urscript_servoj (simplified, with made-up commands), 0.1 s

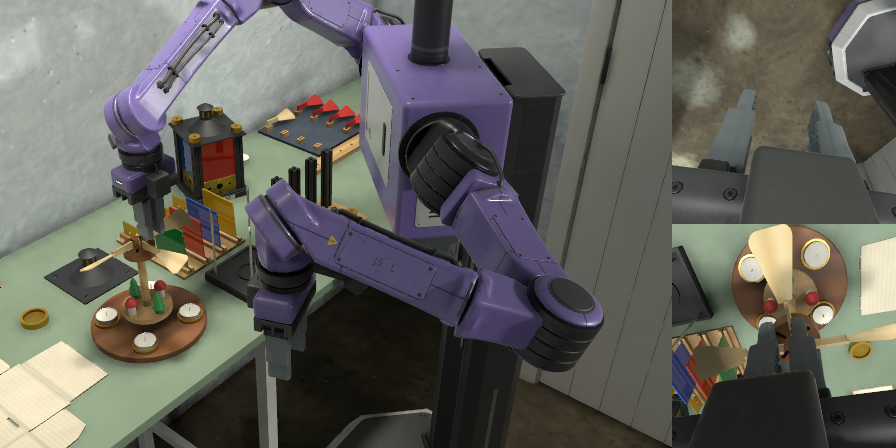R joints 130 -12 37 73 -2 -72 -66, 519 48 231, -1 2 -100, 75 66 1, 13. L joints 122 107 74 129 -35 -138 50, 330 430 270, 0 0 -100, -43 -90 0, 46. Torso joints 798. Base. Camera 400 1203 986, -14 -82 -55, -99 15 2
right: servoj([2.2760, -0.2152, 0.6477, 1.2815, -0.0384, -1.2484, -1.1594])
right: rq_move(219)
left: servoj([2.1332, 1.8618, 1.2972, 2.2506, -0.6098, -2.4016, 0.8802])
left: rq_move(131)
set_torso([0.798])
set_base([0.000, 0.000, 0.0000])

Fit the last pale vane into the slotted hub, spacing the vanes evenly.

right: servoj([2.4043, -0.1472, 0.5903, 1.4674, 0.0018, -1.1755, -1.0026])
left: servoj([2.1329, 1.8614, 1.2983, 2.2522, -0.6088, -2.4023, 0.8824])
set_base([0.000, 0.000, 0.0004])
